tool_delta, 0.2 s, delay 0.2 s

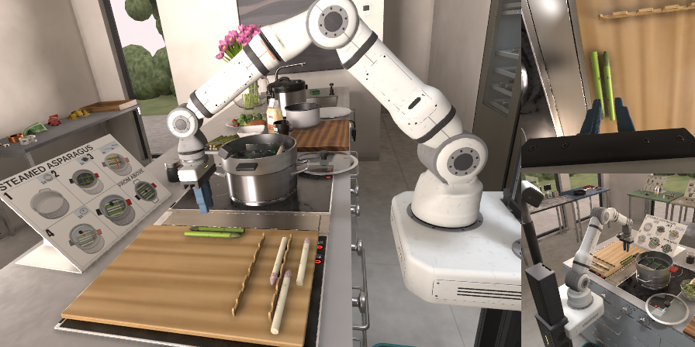R -183 387 740, 4 100 -1, -25 0 -97, 20. Base. Camera 1419, -4 39 92, 99 11 0

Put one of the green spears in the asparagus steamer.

R499503536500500499500 B500500500
